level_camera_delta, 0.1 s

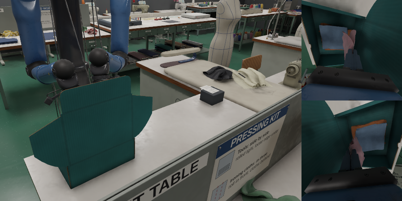R -247 505 756, 28 94 -18, -54 31 78, 6. L -179 485 817, 9 94 -32, 60 -31 -74, 2. Base. Camera 724, 1 46 89, 100 -3 0

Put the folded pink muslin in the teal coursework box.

R508510487493501495494 L507510489493499495498 B500500500
